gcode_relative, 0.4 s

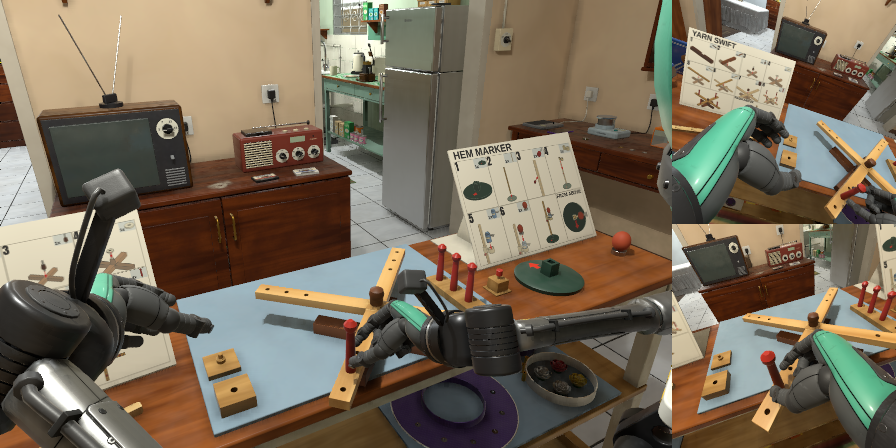R 390 38 126, 62 38 -68, 56 -82 5, 14, tips 15 27 125, 15 67 126, 6 43 74, -10 41 66, -22 39 59. L 443 263 284, 7 -79 -62, -100 -9 0, 48, tips 15 -15 124, 21 -78 125, 4 -78 125, -12 -79 122, -27 -81 109. Base. Camera 62 443 552, 61 -68 -40, -75 -66 -2

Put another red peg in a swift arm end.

T1 G91 G1 X-12.9 Y-51.5 Z22.7 A0.0 B0.6 C-1.5 S14.1
T2 G91 G1 X0.0 Y0.0 Z0.0 A0.0 B0.0 C0.0 S47.9
